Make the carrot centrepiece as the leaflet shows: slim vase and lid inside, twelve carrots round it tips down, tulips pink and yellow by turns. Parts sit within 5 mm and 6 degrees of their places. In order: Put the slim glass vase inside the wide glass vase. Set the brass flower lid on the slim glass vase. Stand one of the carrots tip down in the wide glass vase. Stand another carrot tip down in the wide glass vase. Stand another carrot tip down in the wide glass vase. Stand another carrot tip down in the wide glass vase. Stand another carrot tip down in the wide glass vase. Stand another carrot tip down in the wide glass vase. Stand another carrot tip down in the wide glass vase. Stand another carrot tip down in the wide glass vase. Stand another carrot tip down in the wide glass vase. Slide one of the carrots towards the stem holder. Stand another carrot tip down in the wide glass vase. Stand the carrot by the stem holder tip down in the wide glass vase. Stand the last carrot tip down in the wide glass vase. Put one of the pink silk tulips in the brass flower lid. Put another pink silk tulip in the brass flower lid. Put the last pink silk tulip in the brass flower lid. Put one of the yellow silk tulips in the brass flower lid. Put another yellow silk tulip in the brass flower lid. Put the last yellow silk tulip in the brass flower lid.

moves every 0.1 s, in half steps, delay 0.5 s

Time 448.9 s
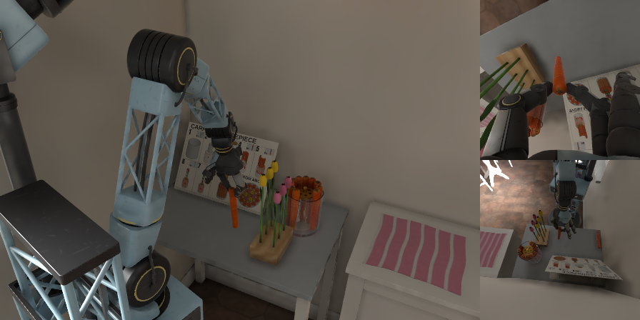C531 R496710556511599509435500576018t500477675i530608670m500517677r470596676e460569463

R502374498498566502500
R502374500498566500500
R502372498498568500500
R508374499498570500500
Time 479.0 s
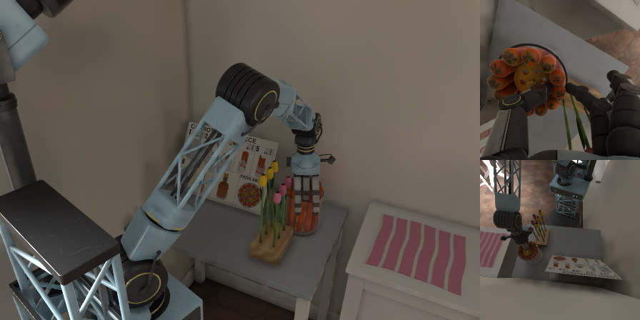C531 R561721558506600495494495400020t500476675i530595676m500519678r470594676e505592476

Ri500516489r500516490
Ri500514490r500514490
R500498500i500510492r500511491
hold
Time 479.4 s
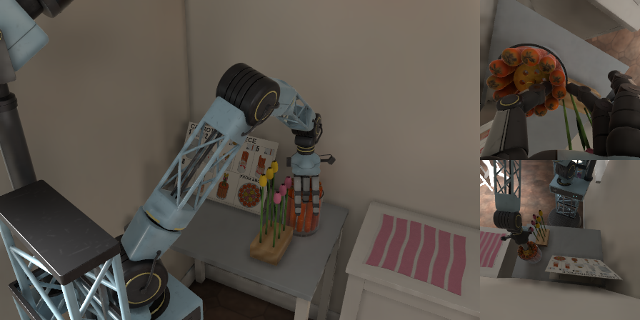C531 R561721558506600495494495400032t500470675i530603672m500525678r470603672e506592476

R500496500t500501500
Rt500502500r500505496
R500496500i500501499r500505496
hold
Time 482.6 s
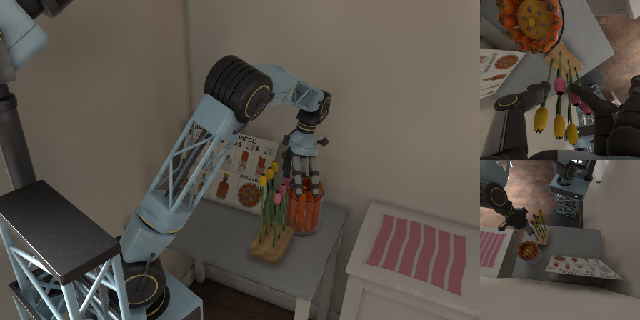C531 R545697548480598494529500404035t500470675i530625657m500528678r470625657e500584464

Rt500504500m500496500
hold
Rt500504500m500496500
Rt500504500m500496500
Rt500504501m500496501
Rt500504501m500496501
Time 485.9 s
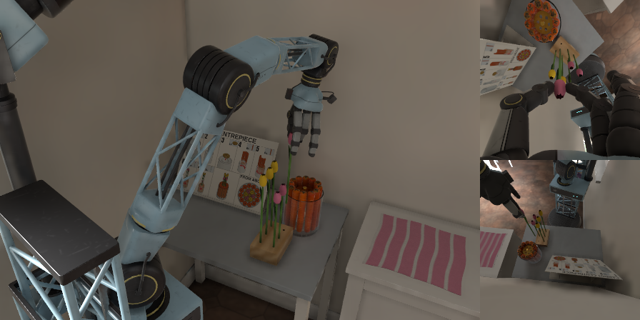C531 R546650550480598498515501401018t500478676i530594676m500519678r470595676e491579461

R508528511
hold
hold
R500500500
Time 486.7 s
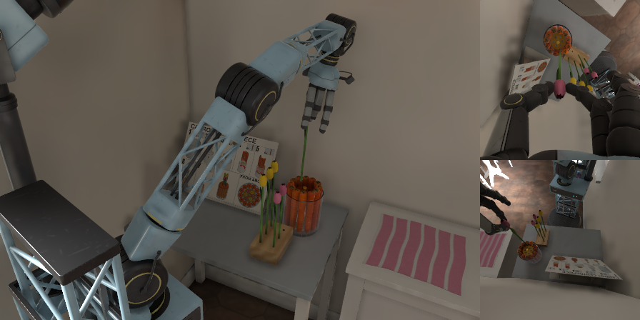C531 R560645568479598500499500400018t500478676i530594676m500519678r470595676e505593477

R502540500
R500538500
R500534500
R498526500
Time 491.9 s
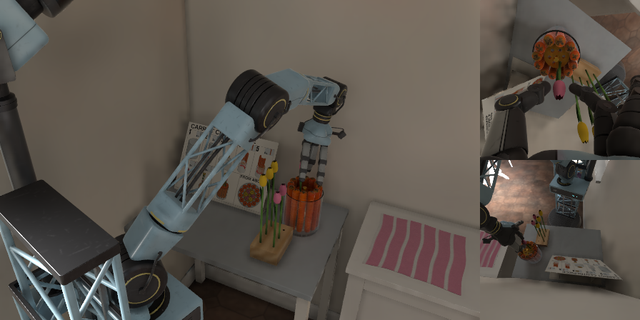C531 R561695568479598500499500400034t500470676i530624657m500528678r470624657e511597477

R457452416500492510500e464450435
R443484396498490513500e449444438
R443518394498490514500e445452451
R449536407498490513500e452464468
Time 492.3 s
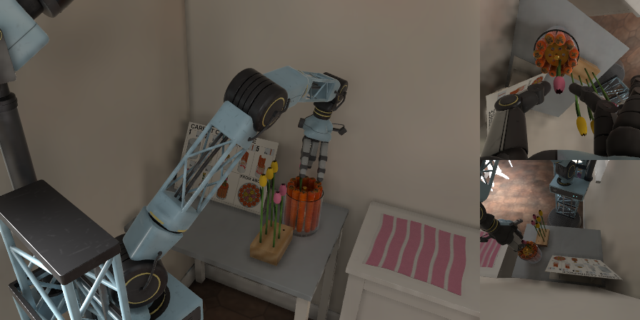C531 R560689568479598500499500400034t500470676i530624657m500528678r470624657e509595476

R464536435500492510500e465478486
R479524461499496506500
R491512481
hold
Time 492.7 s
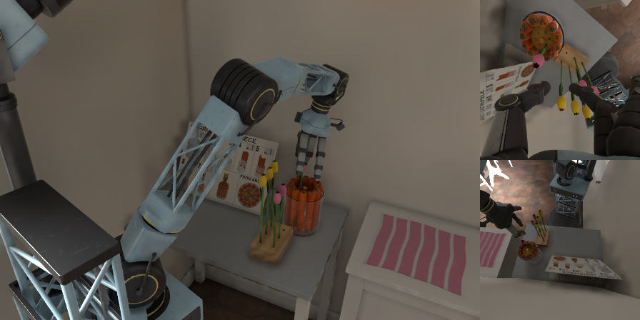C531 R551680550473596499504500400034t500470676i530624657m500528678r470624657e498583462

hold
hold
R494516501
R490532500
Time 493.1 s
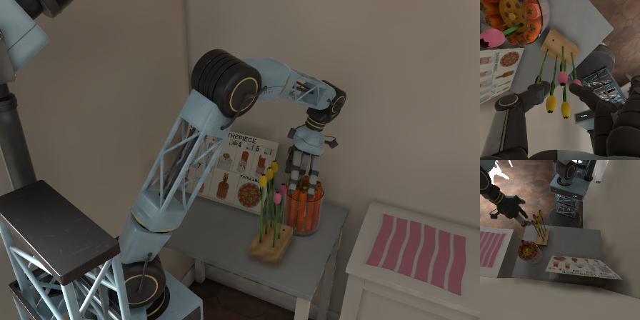C531 R544686538468595498509501400034t500470676i530624657m500528678r470624657e493579459

R486542498
R486540498
R486536498
R490530500
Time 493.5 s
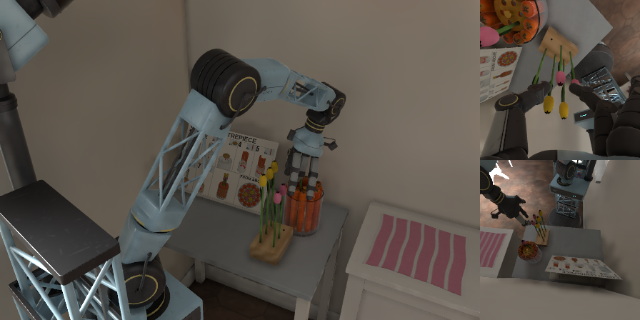C531 R544687537468595498509501400034t500470676i530624657m500528678r470624657e493579459

R494518499
hold
hold
hold
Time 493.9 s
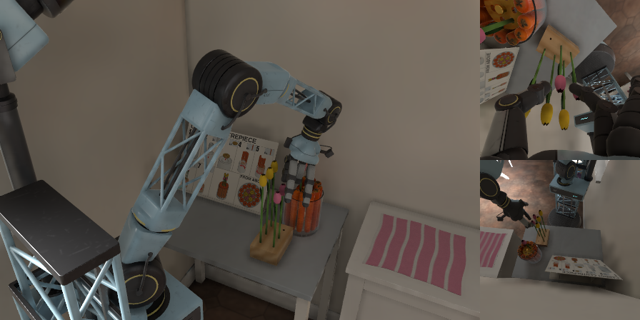C531 R541694537468595498509500400034t500470676i530624657m500528678r470624657e494580460

R502500498t500502500m500498500
Rt500505500m500495500
hold
Rt500505500m500495500
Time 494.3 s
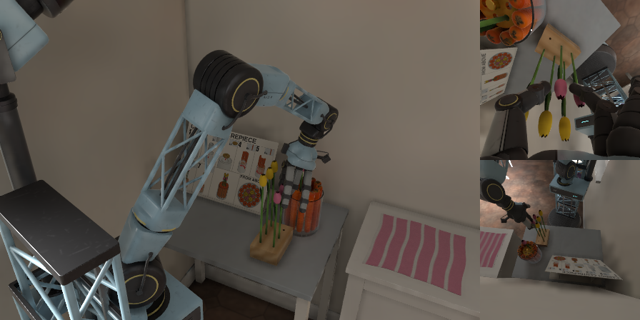C531 R540698537468595498509500400034t500470676i530624657m500528678r470624657e494580461

Rt500505500m500495500
Rt500505500m500495500
Rt500505500m500495500
Rt500501500m500497499
Rt500504498i500496504m500492497r500496503
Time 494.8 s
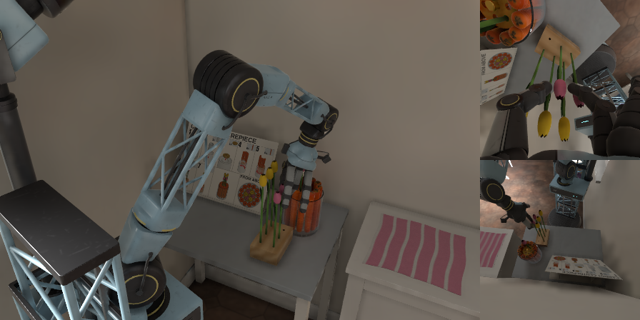C531 R540698537468595498509500400027t500474676i530624657m500524678r470624657e494580461

Rt500506497i500493506m500488495r500493506
Rt500507497i500493506r500492506
Rt500508498i500492506m500488496r500492506
Ri500492506r500492506
Ri500492506r500492505
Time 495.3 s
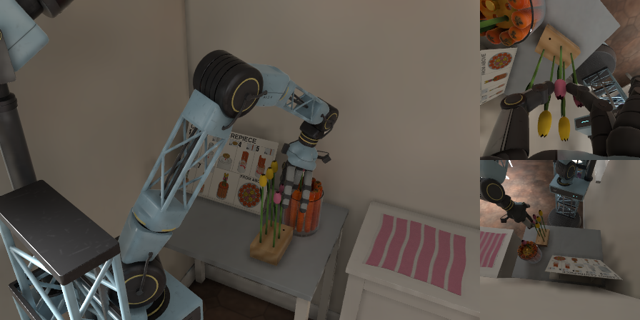C531 R540698537468595498509500400020t500478676i530624657m500521679r470624657e494580461

R500496500t500508497i500492505r500492505
R500478500i500492505r500492505
R500458500i500492505r500492505
R500440500i500492505r500492505
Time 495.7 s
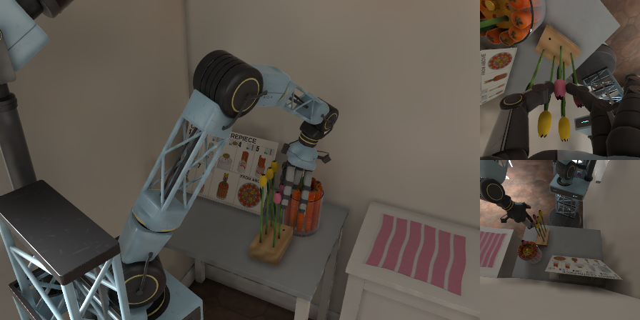C531 R540698537468595498509500400018t500478676i530616664m500519678r470615664e494580461

R500434500r500491504
R500430500
R503426504
R512412512e497498494
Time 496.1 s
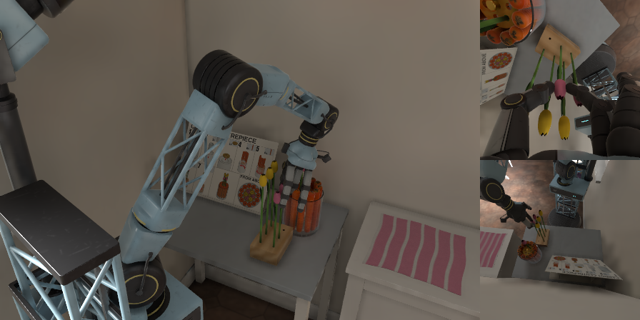C531 R540697537468595498509500400018t500479676i530607670m500520678r470607670e494580460

R525396524498502502500
R534386535498504502500
R540384544500506502500
R551394546500506500500
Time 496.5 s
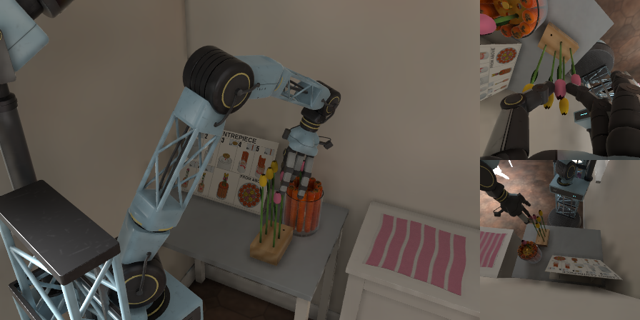C531 R540683537468595498509501400018t500479676i530600675m500520678r470596675e489577459

R561406546500506500500
R571438546500506502500
R581468547500504502500
R582490549500504502500
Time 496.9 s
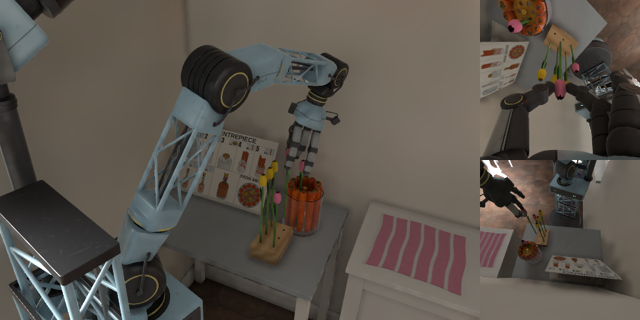C531 R544662541468595498507500400018t500479676i530599675m500520678r470595676e489577459

R558498565500504500500e569582571
R534502579500504500500e555584580
R518514570500504500500
R508532543
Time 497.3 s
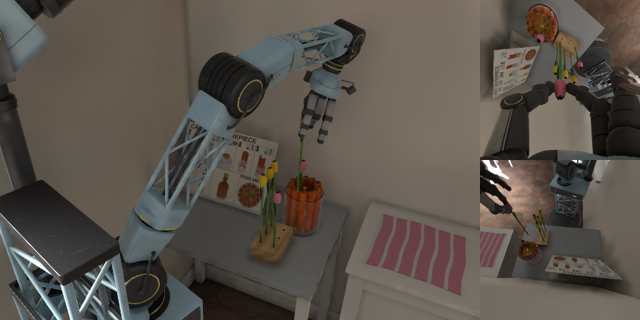C531 R559642552468595499502500400018t500479676i530599675m500520678r470595676e502589472

R501532516
hold
hold
hold
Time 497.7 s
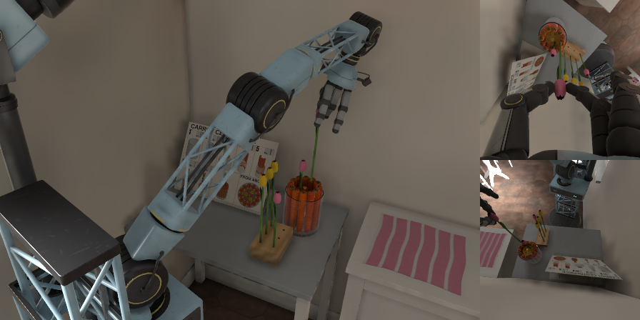C531 R569640563467595500500500400018t500479676i530599675m500520678r470595675e512602483

R500500500
R502508500
R504520497
R506532497
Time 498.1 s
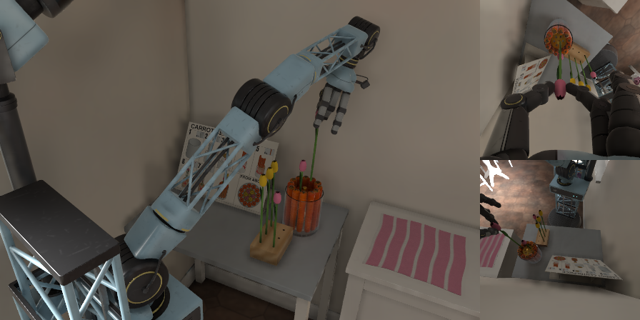C531 R570646569467594500499500400018t500479676i530599675m500520678r470595676e514606488

R504538497
R500538500
R498534500
R500526500
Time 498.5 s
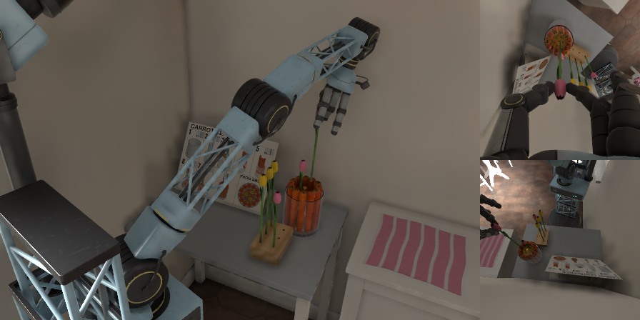C531 R570647569467595500499500400018t500479676i530599675m500520678r470595675e514606488

R502520500
R500516498
R500512500
R500510500
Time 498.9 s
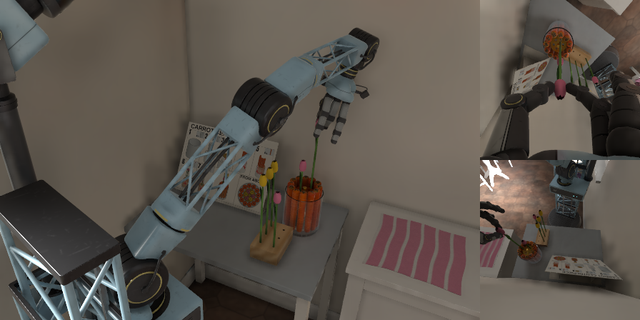C531 R571655569467594500499500400018t500479676i530599675m500520678r470595675e514605486

R500508500
R500504498
hold
hold
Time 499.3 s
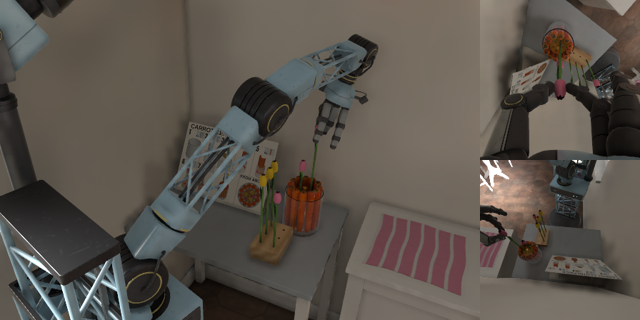C531 R571659569467594500499500400018t500479676i530599675m500520678r470595675e514604485

hold
R500524500
R500550502
R500572502e508504490
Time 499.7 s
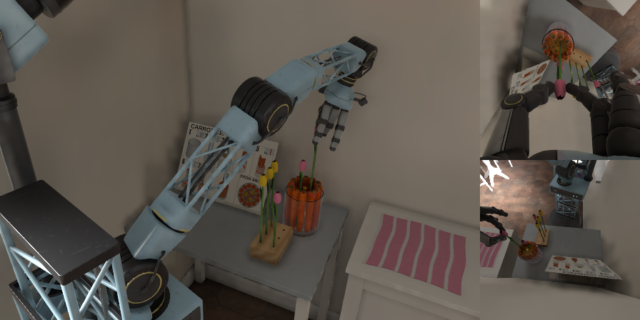C531 R571660569467594500499500400018t500479676i530599675m500520678r470595675e514604485

R500580502
R498586500
R498586502
R498580500
R500570500
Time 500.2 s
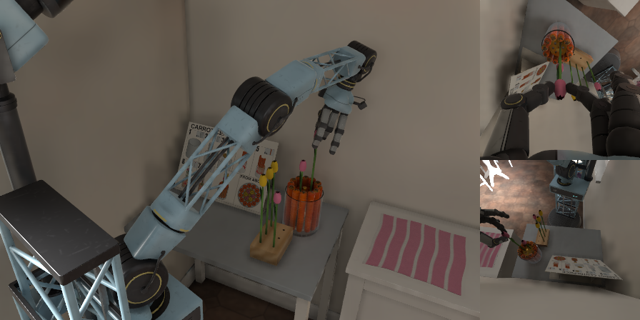C531 R571665569467594500499500400018t500479676i530599675m500520678r470595675e514604484

R500550500
R500530500
R500514500
hold
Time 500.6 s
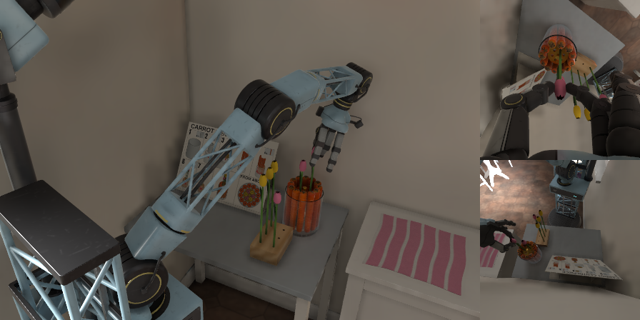C531 R570683569467594500499500400018t500479676i530599675m500520678r470595676e516605484

R500502500
hold
Rt500505499m500490497r500499501
Rt500502499m500497499r500500501
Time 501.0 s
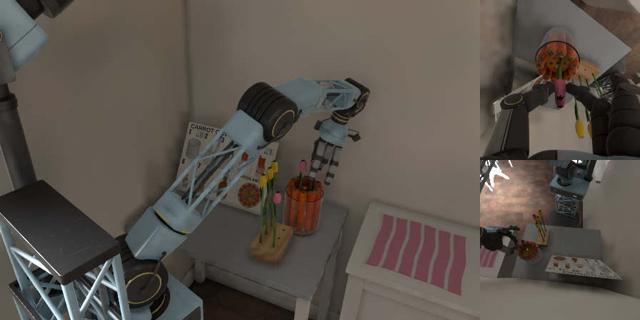C531 R570694569467594500499500400018t500479676i530599675m500520678r470595676e518607484

Rt500499500m500501500r500500499
Rr500500499
Rt500499500m500501500
Rt500499500r500501500
Rt500497500i500502499m500503500r500502499
Rt500493500i500509494m500506500r500510495
Rt500493500i500514491r500519490
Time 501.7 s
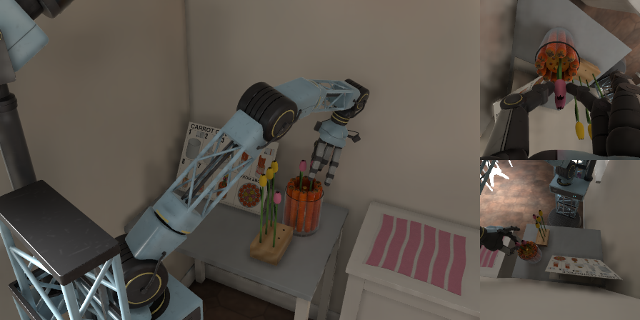C531 R570695569467595500499500400019t500478676i530599675m500521678r470595676e518607484

Rt500495500i500515490r500517490
Rt500498500i500516489m500501500r500517489
Ri500512491r500512491
Ri500508493r500509493
Ri500504496
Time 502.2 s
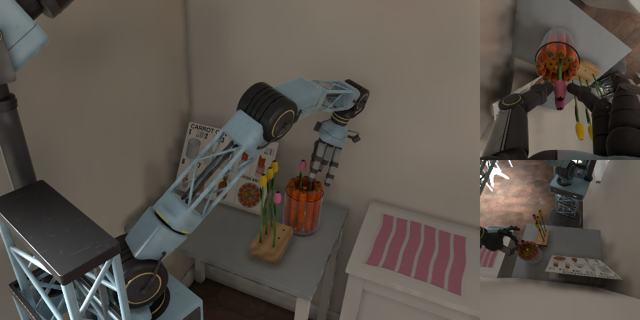C531 R570695569467594500499500400026t500475676i530601674m500524678r470598674e518607484

Rr500502498
Ri500505496
Ri500505496r500501499
hold
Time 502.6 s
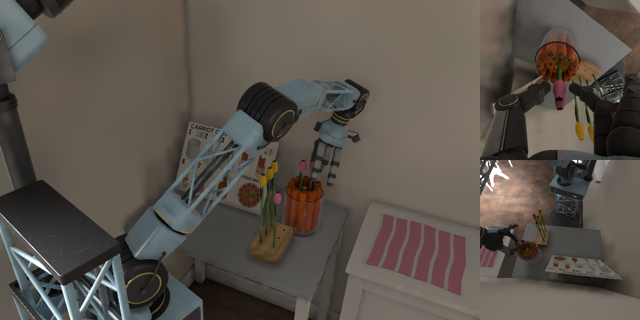C531 R570695569467594500499500400034t500470676i530622660m500528678r470621660e518607484

hold
R500498500
R500492500
R500476500e501496494
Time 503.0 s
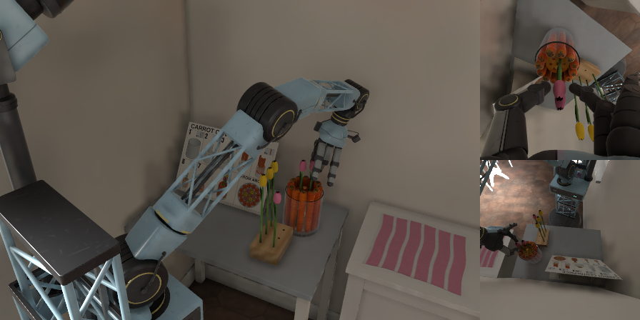C531 R570695569467594500499500400034t500470676i530621660m500528678r470624657e518607484

R498458498e496492490
R491444485
R477440472500502498500
R460448448499504496500
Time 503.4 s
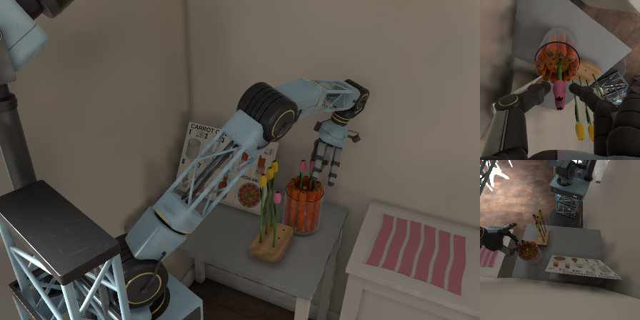C531 R570695569467594500499500400034t500470676i530625657m500528678r470624657e518607484

R445462430499504494500
R437478420499504494500
R434488414499506494500e422424428
R432500410499506494500e419430429
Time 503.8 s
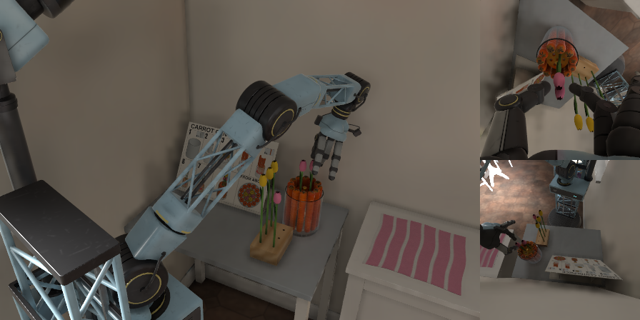C531 R569686568468595500498500400034t500470676i530625657m500528678r470624657e514602480

R429512407499506494500e413436434
R430522411499506494500e413446444
R435528418499506494500e421458453
R448526432497504494500
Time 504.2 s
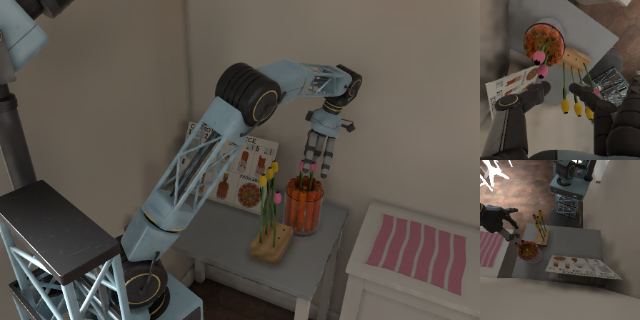C531 R560679555471596501495500400034t500470676i530625657m500528678r470624657e503589470

R463520454497502496500
R479512475
hold
R500500498
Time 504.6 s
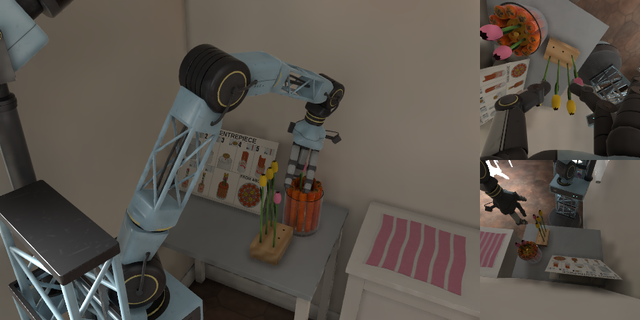C531 R545682536476597503490501400034t500470676i530625657m500528678r470624657e485575456

hold
hold
R496516499
R492532499
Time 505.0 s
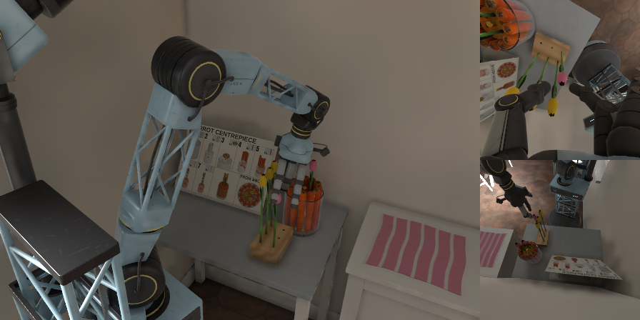C531 R537686526479598503488501401034t500470676i530625657m500528678r470624657e475570451

R490542500
R492542501
R492540499
R494532501
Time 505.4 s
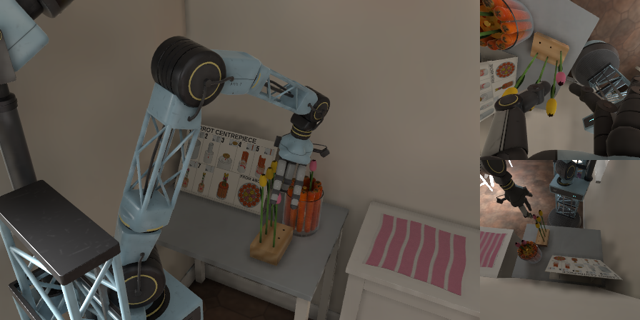C531 R537686525479598503488500401034t500470676i530625657m500528678r470624657e475570451

R496516501
hold
hold
R500500500
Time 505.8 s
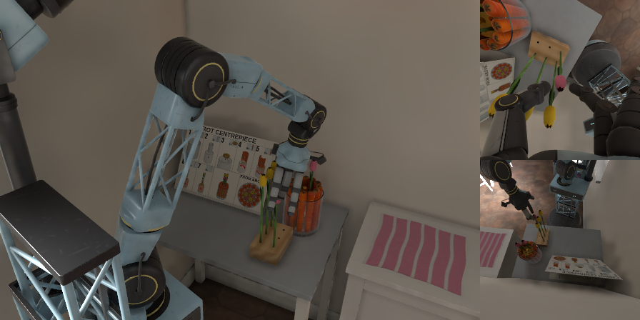C531 R535694525479598502488500401034t500470676i530625657m500528678r470624657e477571452

hold
Rt500503500m500496500
Rt500505500m500494500
hold
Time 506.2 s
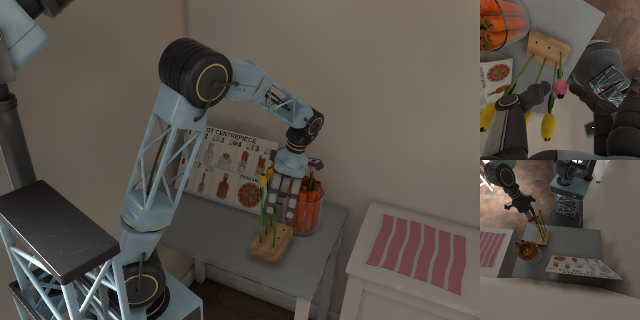C531 R534698525479598503488500401034t500470676i530625657m500528678r470624657e478572453

Rt500505500m500494500
Rt500505500m500494500
Rt500505500m500494500
Rt500501500m500498499
Rt500503499i500498501m500493497r500498502
Rt500506497i500494505m500489495r500493506
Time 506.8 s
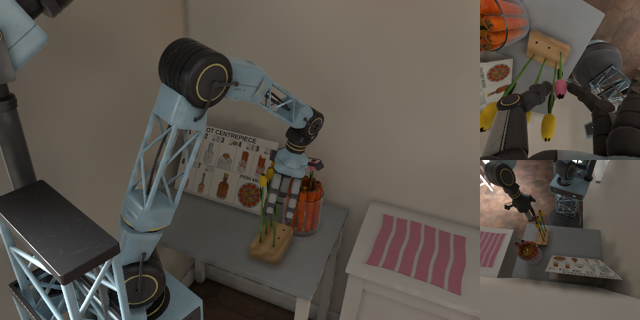C531 R534698525479598503488500401026t500474676i530625657m500523678r470624657e478572453

Rt500507497i500493506m500488495
Rt500507497i500492506r500492506
Rt500508497i500492506m500488496r500492506
Ri500492506r500492506
Ri500492505r500492505
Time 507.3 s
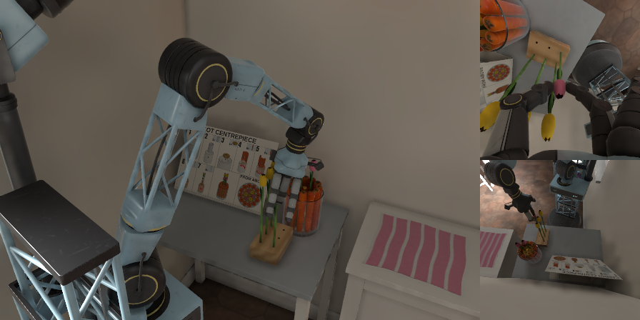C531 R534698525479598503488500401020t500477676i530624657m500520678r470624657e478572453

Rt500507498i500492505r500492505
R500488500i500492505r500492505
R500468500i500492505r500492505
R500450498i500492505r500492504
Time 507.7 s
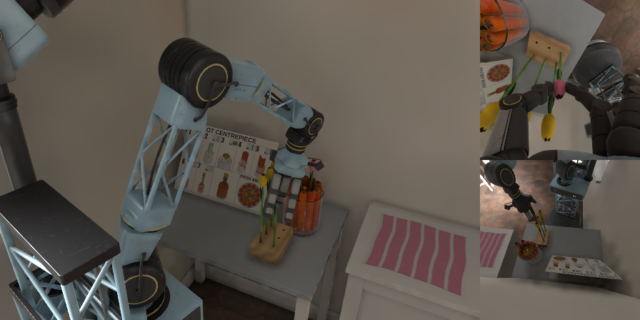C531 R534698525479598503488500401018t500477675i530615665m500518678r470615665e478572453

R500440498
R500434500
R500430500i500499500m500489496r500496501
R500420500500490500500
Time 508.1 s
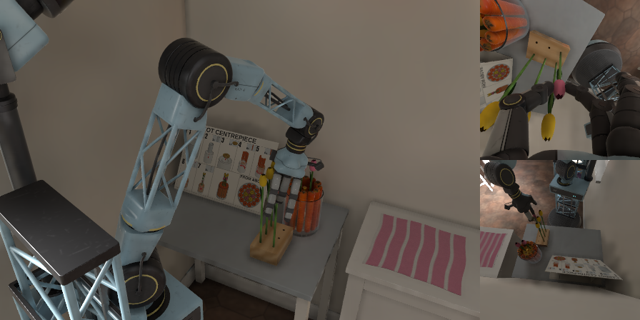C531 R534698525479598503488500401018t500477676i530606671m500518678r470606671e478572453

R500404500500476500500
R501388504498462500500t500508497i500498501
R501378506498450500500
R506378523498436502500
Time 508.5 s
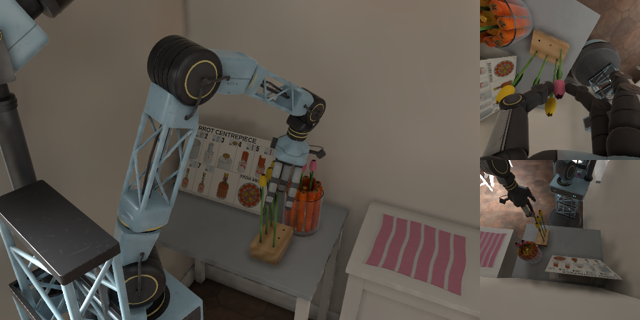C531 R534684525479598503488500401018t500477676i530598675m500518678r470597675e471569450

R515390552498426502500
R525420585498426502500
R533458608498430502500
R535484618500436500500e595554581
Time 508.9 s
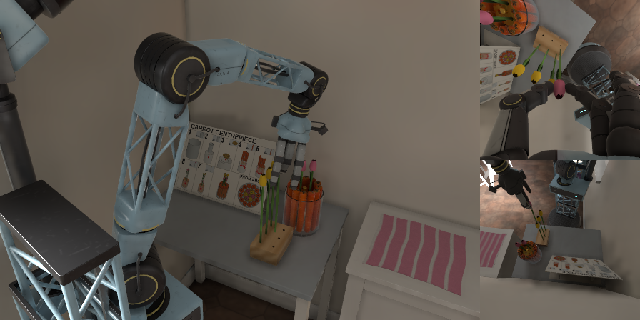C531 R534666525480598500503500400018t500477676i530598675m500518678r470594676e467568449

R537498621500442500500
R534502616500446500500
R532504612500450500500
R531506606500452500500
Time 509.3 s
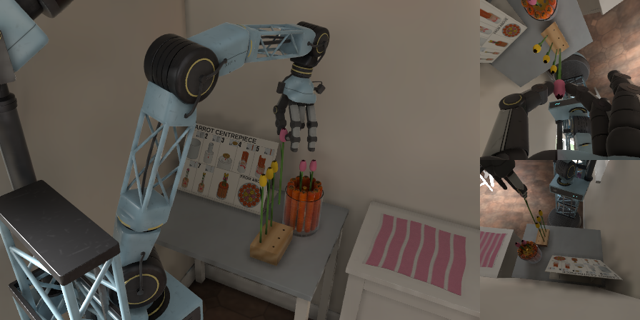C531 R537643535482598490550500413018t500477675i530596676m500518678r470594676e473571455

R537506593500450500500
R542506580500448500500e525576599
R545504569500448500500e517578597
R552504530500450498500e517550552
